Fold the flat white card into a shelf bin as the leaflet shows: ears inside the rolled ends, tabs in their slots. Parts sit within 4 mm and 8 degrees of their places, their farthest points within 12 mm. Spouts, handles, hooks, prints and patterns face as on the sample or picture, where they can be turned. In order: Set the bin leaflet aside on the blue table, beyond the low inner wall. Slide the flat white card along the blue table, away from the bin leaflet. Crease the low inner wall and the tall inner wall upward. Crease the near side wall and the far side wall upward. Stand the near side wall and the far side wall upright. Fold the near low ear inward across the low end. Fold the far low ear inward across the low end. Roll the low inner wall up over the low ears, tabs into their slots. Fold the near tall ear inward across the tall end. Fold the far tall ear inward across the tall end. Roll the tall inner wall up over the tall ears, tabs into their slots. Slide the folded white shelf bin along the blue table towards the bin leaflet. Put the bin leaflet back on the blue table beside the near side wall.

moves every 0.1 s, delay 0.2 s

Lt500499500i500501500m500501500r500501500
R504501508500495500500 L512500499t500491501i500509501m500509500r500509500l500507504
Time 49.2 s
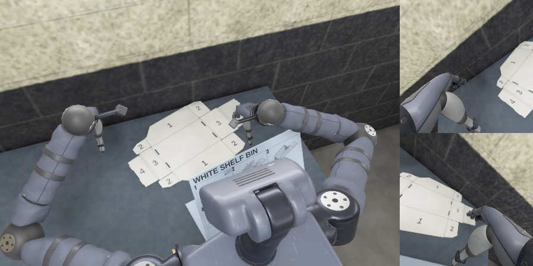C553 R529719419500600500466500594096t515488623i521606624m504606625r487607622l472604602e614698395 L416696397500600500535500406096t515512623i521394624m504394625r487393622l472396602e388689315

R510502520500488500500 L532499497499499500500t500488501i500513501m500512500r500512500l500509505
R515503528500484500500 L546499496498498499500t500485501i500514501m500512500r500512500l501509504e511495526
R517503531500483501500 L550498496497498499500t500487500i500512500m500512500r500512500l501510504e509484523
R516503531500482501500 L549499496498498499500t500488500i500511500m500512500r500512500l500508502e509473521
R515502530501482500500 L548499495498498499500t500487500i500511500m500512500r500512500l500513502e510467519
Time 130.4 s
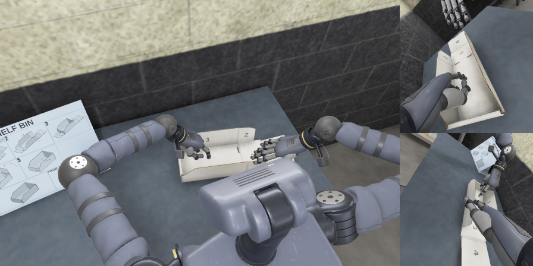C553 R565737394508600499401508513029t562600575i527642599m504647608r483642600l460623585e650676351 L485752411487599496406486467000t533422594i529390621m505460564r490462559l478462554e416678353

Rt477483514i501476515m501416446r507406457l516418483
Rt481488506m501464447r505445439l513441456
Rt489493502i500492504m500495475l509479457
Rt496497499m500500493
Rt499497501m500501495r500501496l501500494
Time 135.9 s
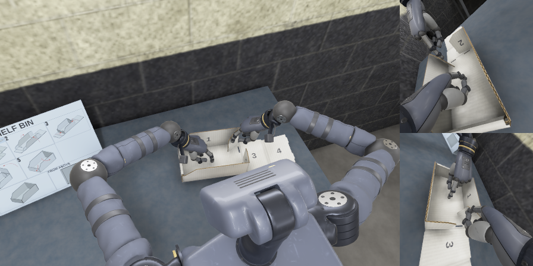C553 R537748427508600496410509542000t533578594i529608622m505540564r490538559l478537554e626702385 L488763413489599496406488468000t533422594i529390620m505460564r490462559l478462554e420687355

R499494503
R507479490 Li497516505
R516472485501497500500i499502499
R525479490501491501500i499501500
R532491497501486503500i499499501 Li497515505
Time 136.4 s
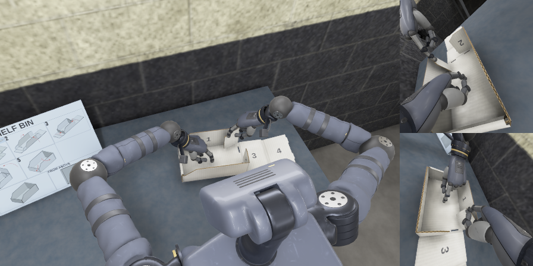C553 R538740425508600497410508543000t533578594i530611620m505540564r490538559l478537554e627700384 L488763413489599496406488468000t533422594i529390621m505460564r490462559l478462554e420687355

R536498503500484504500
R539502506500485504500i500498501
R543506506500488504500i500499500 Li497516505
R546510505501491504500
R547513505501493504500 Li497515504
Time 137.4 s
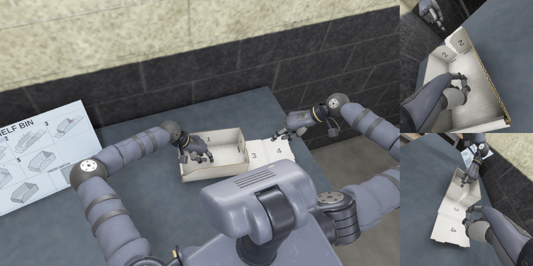C553 R581746428493600501401493509000t533578594i529610621m505540564r490538559l478537554e646686361 L488763413489599496406489468000t533422594i529390622m505460564r490462559l478462554e419687355

R541529508500492509500
R533534507500493512500
R520540506500494513500
R510537504500496510500e489523514 Li497513503
R503521502500498505500
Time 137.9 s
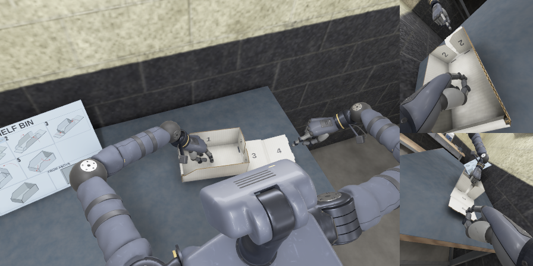C553 R600761431474596499404474497000t533578594i529610621m505540564r490538559l478537554e644693364 L488763413489599496406488468000t533422594i529390622m505460564r490462559l478462554e419687355

R500505502 Li497514503
hold
hold
hold
Li497515504
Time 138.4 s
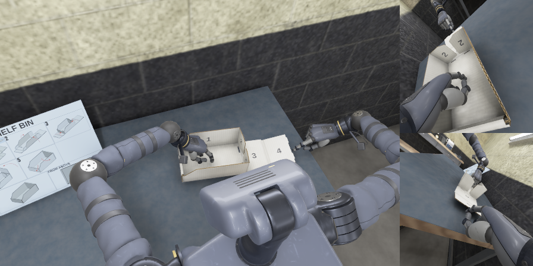C553 R600767431469595499405469495000t533578594i529610621m505540564r490538559l478537554e642696367 L488763413489599496406488468000t533422594i529390621m505460564r490462559l478462554e420687355

R499502503 Li497516504
R499502504
Li498516505
R499501502 Li497517505
hold
Li497516505
R497504502500499502500
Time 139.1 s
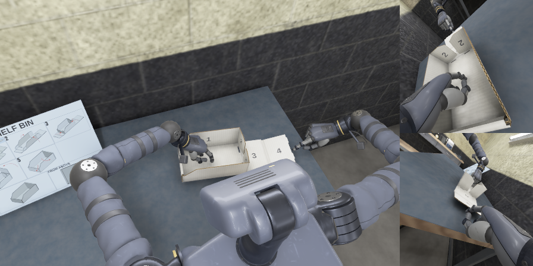C553 R600767431469595499405469495000t533578594i529610621m505540564r490538559l478537554e642696367 L488763413489599496406488468000t533422594i529390621m505460564r490462559l478462554e420687355

R494511504500497506500
R488513504499497508500 Li498515504
R481510502499498506500
R474503499499499504500
R468495497500500503500
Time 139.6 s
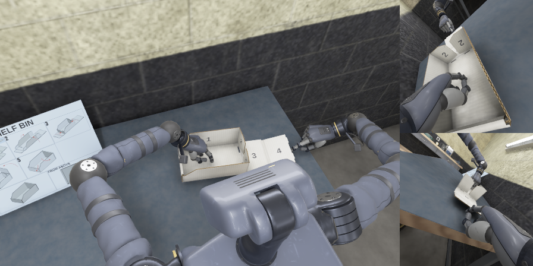C553 R595771432461592497408461492000t533578594i529610621m505540564r490538559l478537554e638702370 L488763414489599496406489468000t533422594i529390622m505460564r490462559l478462554e419687355

R470488497500500504500
R478482498499500507500
R482476499499500507500
R482471499499500505500
R478467498500500502500
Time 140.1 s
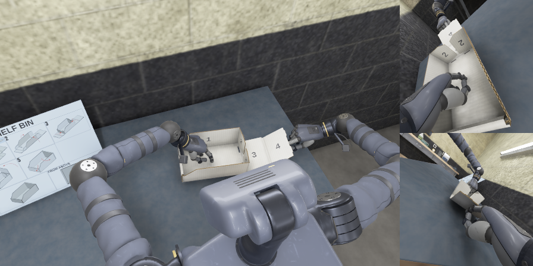C553 R582763430453588496412452492000t533578594i529610621m505540564r490538559l478537554e640701369 L488763414489599496406489468000t533422594i529390622m505460564r490462559l478462554e419687355

R474467497500500499500 Li497515503
R472469497500500496500
R471474498500500494500i500502500
R477482499500500495500
R488492500 Li497516504
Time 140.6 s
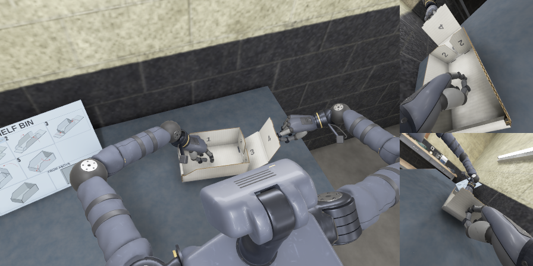C553 R569746428456590496411456492000t533578594i529609622m505540564r490538559l478537554e642694367 L489763413489599496406488468000t533422594i529390621m505460564r490462559l478462554e420687355

R497499501500501499500i500502499 Li497515504
Ri500503499
R500502502500500500500 Li497516505
hold
R499501502i500503498 Li497517505
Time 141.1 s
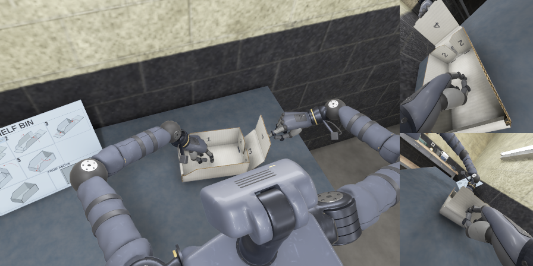C553 R566744427458591497410458492000t533578594i529611622m505540564r490538559l478537554e642693367 L488763413489599496406488468000t533422594i529390621m505460564r490462559l478462554e420687355

Rt499499502i499501499 Li497516505
Rt498485516i496500501m500500502
Rt494456530i495497502m501501505r500500502l501500501
Rt489429528i492495502m501502507r500501505l501501503
Rt486430513i491496501 Li498515504
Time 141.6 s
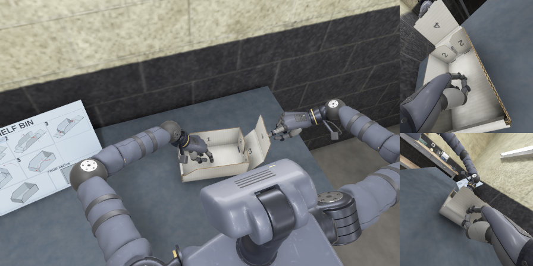C553 R566744427458591497410458492000t531562611i525610622m506540566r490538559l478537554e642694367 L488763413489599496406488468000t533422594i529390622m505460564r490462559l478462554e420687355

Rt488452500m500502505l500501504
Rt492476495i495500500m500502504r500500502l500501503
Ri497500500r500500502
Rt499496499i497501500r500501501
Rr500501501
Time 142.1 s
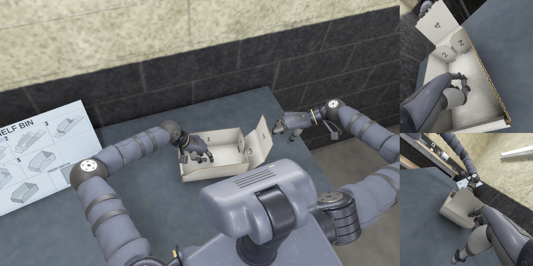C553 R566744428458591497410458492070t515490623i516605624m506543574r490539565l478539559e642694367 L488763413489599496406489468000t533422594i529390622m505460564r490462559l478462554e419687355

Li497514503
hold
Ri500503499 Li497515503
Ri500504498
Ri501504498
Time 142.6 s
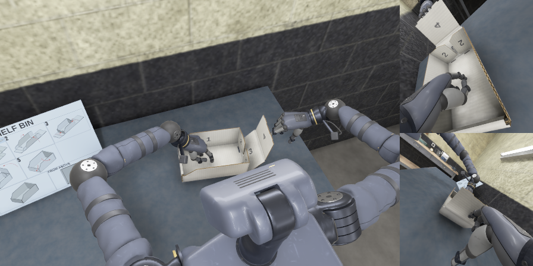C553 R566744428458591497410458492071t515488623i514603624m506544575r490540565l478539559e642694367 L488763413489599496406488468000t533422594i529390621m505460564r490462559l478462554e420687355

Li497515504
R498500501t500508502i501498501
R488494495t500516502i501489501 Li497515505
R478487489t500515501i501488501
R473486490t500510499i500491499 Li497517505
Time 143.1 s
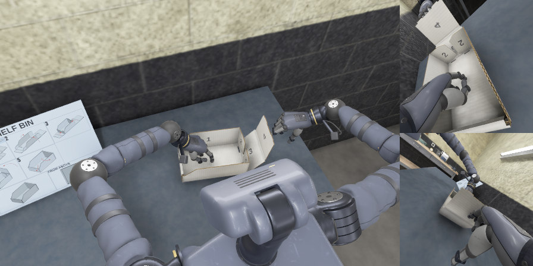C553 R564743427458591497410458492060t515495625i515597626m506544575r490540565l478539559e642693367 L489763413489599496406488468000t533422594i529390621m505460564r490462559l478462554e420687355

R474490495t500508499i500494499 Li497516504
R475495498499500501500t500508500i500493500m500500499e496501507
R476497499499500502500t501522498i502480498m500500497r500501498l501501498
R475498499500500502500t500501500i500501500m500499500r500500501l501500500
R474500498500500502500m500500501 Li498515504
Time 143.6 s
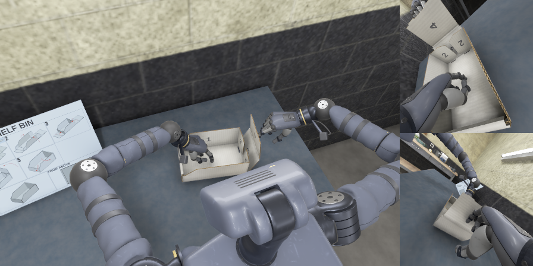C553 R551738423457590496410457492031t516514624i516577625m506544573r490540565l479539559e641693369 L489763413489599496406489468000t533422594i528391621m505460564r490462559l478462554e420687355

R475501498t499490501i498514501
R478501499500500501500i499509499
R482502499500500502500i499506499
R485502499
R490502500
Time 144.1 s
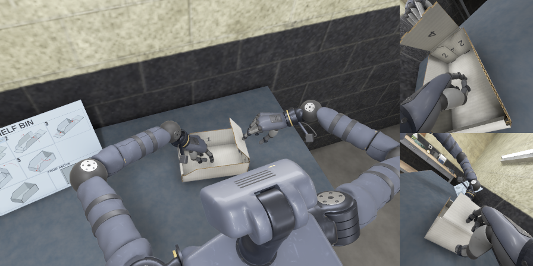C553 R540738421454589497412454492040t515509625i515585625m506544574r490540566l479539559e638697373 L489763413489599496406488468000t533422594i529391621m505460564r490462559l478462554e420687355

hold
Ri500503501
Ri500502501
hold
Ri501501500
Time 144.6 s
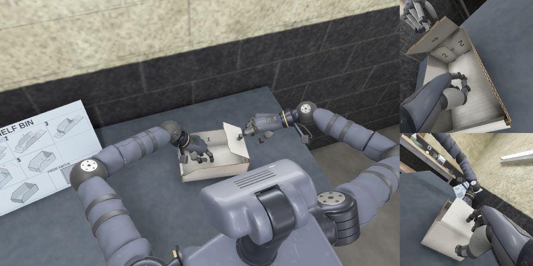C553 R538738421453588497412453492041t515509625i514587626m506544574r490540566l479539559e637698374 L489763413489599496406488468000t533422594i529391621m505460564r490462559l478462554e420687355

R498503502t500502500i501500500 Li497515504
R489507501t500503500i500497500
R480512499500500498500t500503500i500496500
R478514499500499494500t500503500i500496500 Li498514505
R482514499500499489500t500503500i500495500
R488513500501500486500t500503500i500495500
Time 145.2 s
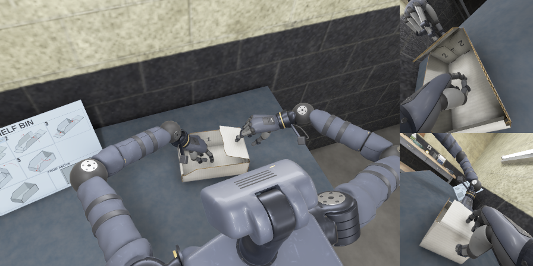C553 R533741420455589497411455492036t515512625i515583626m506544574r490540566l479539559e634701377 L489763413489599496406488468000t533422594i529390621m505460564r490462559l478462554e420687355

R493512501501500484500t500503500i500495500 Li498513504
R497511502501500483500t500499500i500498500 Li497514504
R499511502501500483500t501506499i501493499m500500499r500501499l500500499
R500509503501501485500m500500498r500501498
R501507503501501487500t501507499i501493499m500500497l500500498
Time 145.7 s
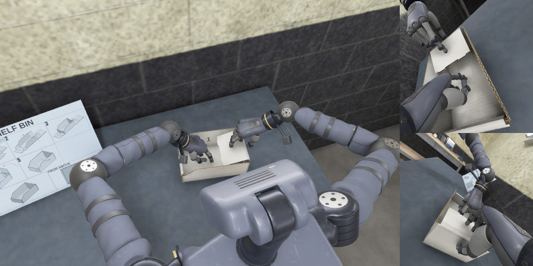C553 R529746419480598498403480491030t515515625i515575625m506544574r490540566l479539559e628699384 L488763413489599496406488468000t533422594i529390622m505460564r490462559l478462554e419687355

R502505502501500490500t500506500i501493500r500500498
R502503502501499492500 Li498513503
R503503502500500495500t500505499i501494499l500501499
R504503503t500505499i501492498e500495501
R504502503 Li497516504
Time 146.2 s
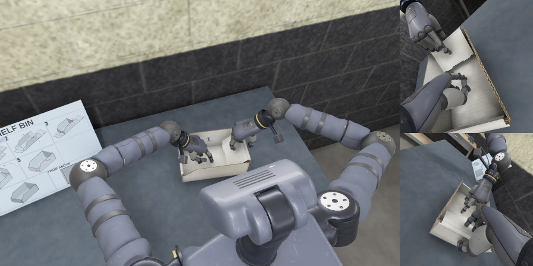C553 R531748420499600500400499491021t516521624i516571625m506544571r491540564l479539557e624698388 L488763413489599496406488468000t533422594i529389621m505460564r490462559l478462554e419687355

R504501503i501491498 Li497516504
R504501502
R503501502500500500500t500502500i500492499 Li497516504
R503500502r499500499
R504500502
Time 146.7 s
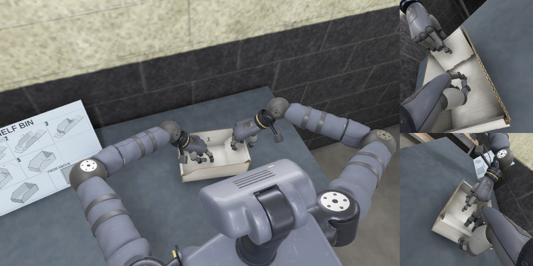C553 R532749420500600500400500491017t516526623i516571625m506544571r491540563l479540557e625697387 L488763413489599496406489468000t533422594i529389621m505460564r490462559l478462554e420687355

R504500503500500502500t500502500i501490498 Li497517504
Ri501489498
hold
R500501501 L500501501500500500500i497518505
hold
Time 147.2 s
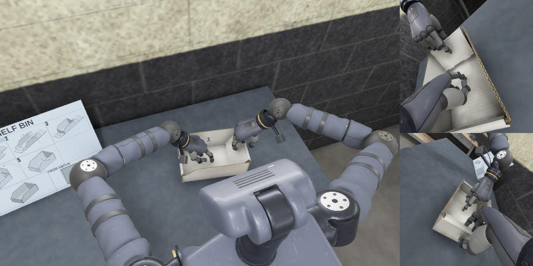C553 R533749420499600500400499491015t516528623i515572626m506544571r490540563l479540557e626697387 L488763413489599496406488468000t533422594i529390621m505460564r490462559l478462554e420687355

Rt500502500i501490498 Li498514503
Rt500505499i501491498m500500499 Li499507501
R501500501t500507499i501490498 Li499505501
Rt500508498i501488497l500500499 Li500504501
Rt500508498i501487497m500500499r500501499 Li500502501
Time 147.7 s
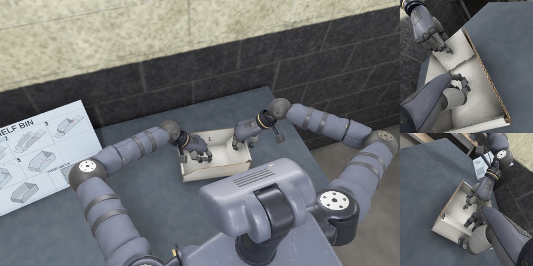C553 R533749420499600500400499491014t516527623i515569625m506544570r490540563l479540557e626697387 L489762414491600497406490468000t533422594i527403624m505460564r490462559l478462554e419687355

Rt500509498i502486497 Li501500500
Rt500511497i502485496m500500499r500501499 Li501498500
R501499501500500502500t501512497i502484496r500500499l501500499 L496508499498500504500i501497499
R502498501499500504500t501514496 L493515499497500508500i501496499
R502497501499500506500t501515496i502485496m500501499r500500499 L493519498497501509500i500495499
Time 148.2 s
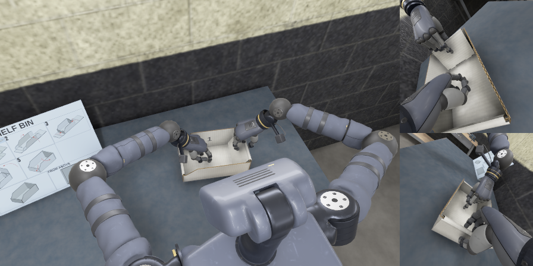C553 R533749420499600500400499491010t516529623i515565625m506543569r490541562l478540556e626697386 L489762414490599497406490468000t533422594i527401624m505460564r490462559l478462554e419687355

R501497502499500507500t502516495i503484495
R500498502499500508500t502517494i503483494r500501499l500500499 Li499497500
R500498502499500508500t502520493i503483494m500500499 L497519498498500507500i499496499
R500497501499500508500t502521493r500500499 Li499496499
R499497502499500508500t502522492i502484494m500500499r500500499l500501499
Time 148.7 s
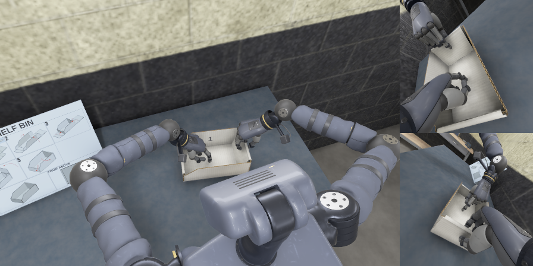C553 R534749420487599499401487491005t516531623i516559624m506544568r490542560l479540554e629698383 L487762414488599496406487468000t533422594i529393622m505460564r490462559l478462554e419687355

R499497502499500508500t503524491i502485494 Li498497499
R499497502499500508500t503525490m500500499r500501499
R498496501499500507500t503526489i502487494
Ri503486493m500500499r500500499 Li498496499
Rt504527489i503485493r500500499l501500499
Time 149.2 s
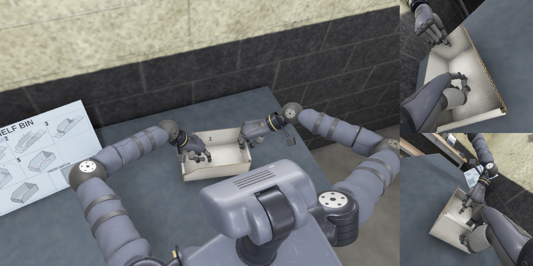C553 R535749421475597498404475492000t516534623i517553623m507544566r490542559l478541553e632699380 L486762414488599497406488469000t533422594i530391621m505460564r490462559l478462554e419687355

Rt504528488i503484493m500500499 Li497496499
R496497501t504529487i503483492r500500499l500500499
R497499501t504529486i503482491 Li497496499
R498502501500500502500t504530485i504481490m500501499r500501499 L499517498
R499505501500501502500t504531485i504480490 L498517498i497496499
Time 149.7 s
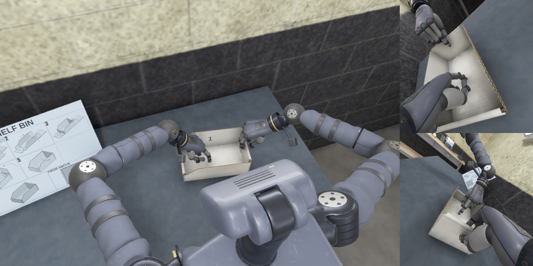C553 R535749421473596498404473492000t516535623i516553624m507544565r490542558l478541552e632699379 L486762414488599496406488469000t533422594i529391622m505460564r490462559l478462554e419687355

R499508501t505531485i505479489r500501499l500501499 L498516498
R499510502t505531484i505477487m500500499 L498516498i497496499
R499513502499500499500t505529485 Li498498499
R498515502499499497500
R498516501499499496500t503526488i506472484m500500499r499500499 Li499501500
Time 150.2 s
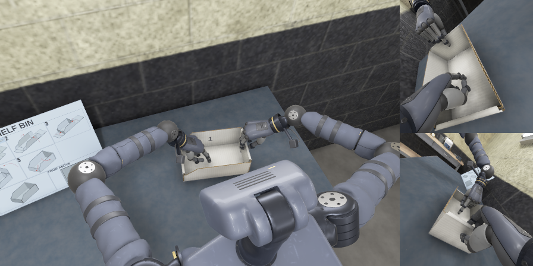C553 R535749421471596499404471493000t516538622i516555624m507545564r490543557l478542551e633699379 L485763413487599496406487469000t533422594i528386620m505460564r490462559l478462554e419687355

R497517502499500495500 Li499502501
R497519502499500494500 Li500503501
R498519501499500495500
R498520501498500496500 Li500504501
R498520502498499496500 L500515501i500504502
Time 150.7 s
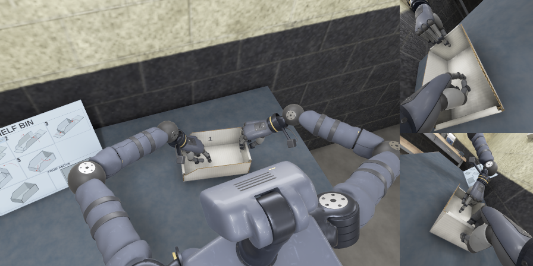C553 R535750421478598500403478493000t516538621i516555624m507546562r489543556l478542551e632699380 L485763413487599496406487468000t533422594i528386620m505460564r490462559l478462554e419687355

Li500504502
Li501504502
Li501506502
R499503505499500500500 Li501507502
Li501507503
R499505505 Li500506503
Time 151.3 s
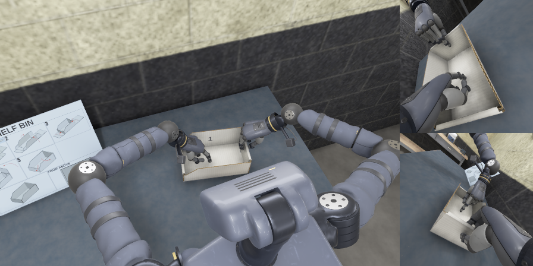C553 R535750421480598500402480492000t516538621i516555624m507545562r489543556l478542551e631699381 L486763413487599497406487468000t533422594i528387620m505460564r490462559l478462554e419687355

hold
Li499509503
hold
R500502503 Li500510503
Li500510504
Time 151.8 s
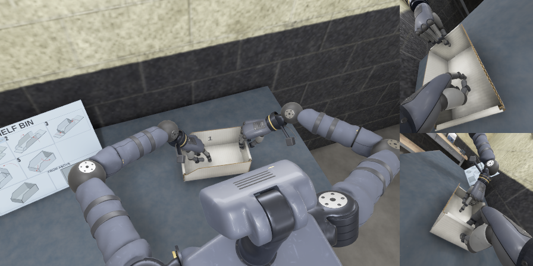C553 R535749421480598500402480493000t516537622i516555624m507545562r489543556l478542551e631699381 L486763414487599496406487468000t533422594i529387620m505460564r490462559l478462554e419687355

hold
Li500510504
R500501502 Li499511504
Li499512504
hold
Li499512504
R500502502t503524490i505476488 Li499513504
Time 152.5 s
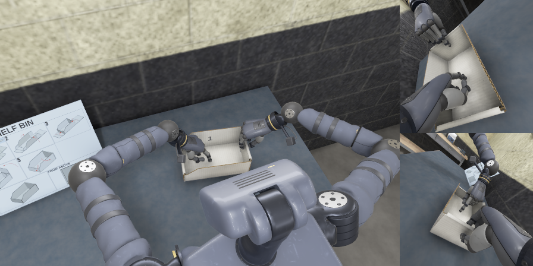C553 R535749421480598499402480493000t516537622i516555624m507545562r489543556l478542551e631699381 L486763414488599496406487468000t533422594i529388621m505460564r490462559l478462554e419687355

R499510501499500499500t501510497i502490496
R498519499499500497500t500499500i500501500 Li499513504
R499521499499500496500t500498500i500502500 Li499513504
R500520499499499496500t500497500i499503500 Li500513504
R500519499498499496500t500496500i500503500 Li501514504
R501518499498500496500t499487502i499512501m500498505r500498503l501498502
R502518499498500496500t499485503i499512501m500498510r501497504l500499503
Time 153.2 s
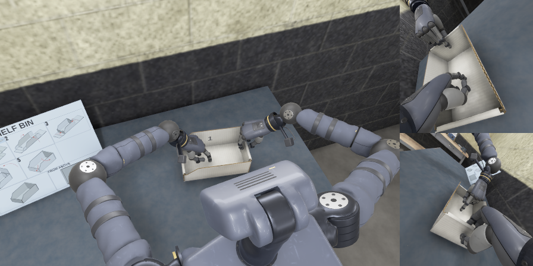C553 R535750421483599501402483493002t516535621i516558624m507546560r489543556l478542551e630699382 L486762414487599497406487468000t533422594i528389621m505460564r490462559l478462554e419687355

R502518499498499496500m499498512r500498507l501498505
Rt500496501i500504500m499500517l500500504 Li500515504
Rm499501518r500500504l500500502
R501519499497500497500t500501500m499502517l500500502
Rm499503516r500500502
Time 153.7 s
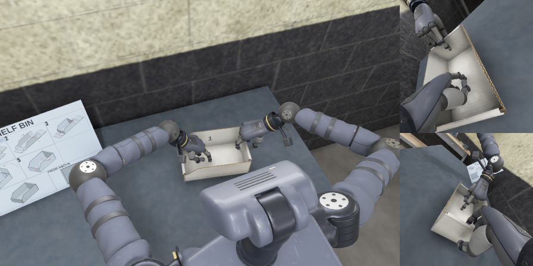C553 R535750421485599502401486492021t515520624i515571625m506542565r490540563l478540556e630699382 L486762414487599497406487467000t533422594i528389621m505460564r490462559l478462554e419687355

Ri500501500m500504516r500500502
Rm500505516l501500501
R500516500m500506517 Li501514504
R499510500m499506517
R498498500m499505516l500499501
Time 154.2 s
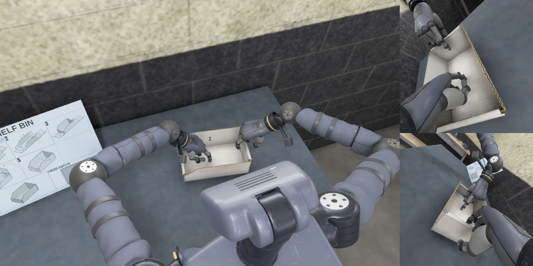C553 R536749421486599502401486493021t515521624i515572625m507542571r490540566l479540558e630698382 L487762414487599497406487467000t533422594i528390621m505460564r490462559l478462554e419687355

R498485500m498505513 L496516498i500513504
R498471501m499505509 L496509497
R499460502m500500499 L496498497
R499465502m500497492 L497485498i499513504
R497476503500500498500m500496491 L499472499i498509503
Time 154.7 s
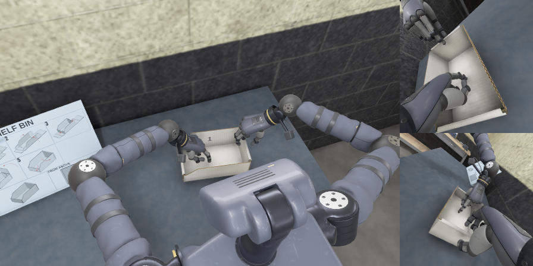C553 R535738421488599499401488493024t515521624i516572625m506548587r490540566l478539559e630695383 L486762413486599495406485468000t533422594i530395623m505460564r490462559l478462554e419686355

R488488512500502495500m500498494e484494517 L501460500i499494498e500473501
R479497523500504491500 L502455500i500488496e500473499
R475502529500504492500m500499498 L508460498500500496500i501488496e497479496
R475503528500503494500m500499498 L515469495502499491500e493490494
R476503525500503497500m500500498 L519478485502499492500e492492493
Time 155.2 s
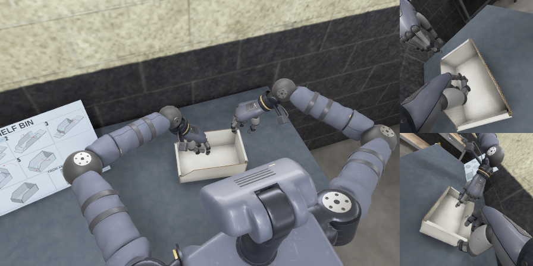C553 R528731430498600499400498497022t515521624i516572625m506544577r490540566l478539559e620693392 L487742413484599495407483469000t533422594i529392622m505460564r490462559l478462554e418674354

R476503523m500500498 L521484473
R476506522501502500500 L521493465501500498500
R475507524501502500500 L520498464501500498500
R477511519 L520507465502500494500e492496493
R480516511 L520514467503500490500
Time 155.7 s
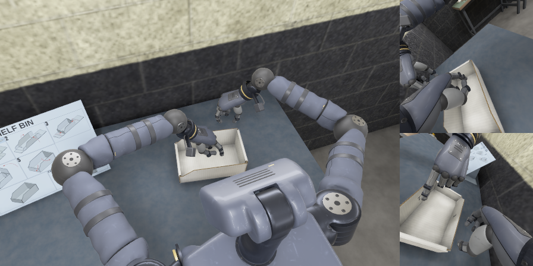C553 R516734442500600499400501501022t515521624i516572625m506544575r490540566l478539559e604695401 L498735399492600498406492467000t533422594i529390621m505460564r490462559l478462554e415669351

R487523502 L515522478502500491500
R493527497 L509528492
R498522495 L504525503
R500513494 L501516508
R501505491 L499506510
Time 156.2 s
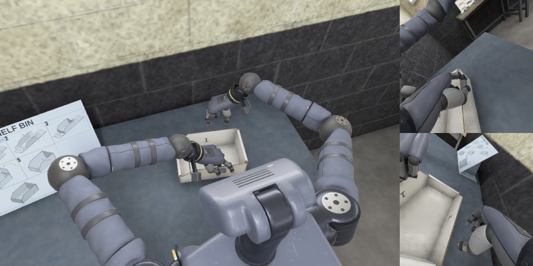C553 R509744444501600500400501501022t515521624i516572625m506544575r490540566l478539559e598700402 L505746391503600501406503467000t533422594i529390621m505460564r490462559l478462554e413675350

R501502488 L498502511
R502500487 L498500511
R502500489 L498500510
R501501491e508497497 L498500509
R501500493t503500500 L499500507i498500500
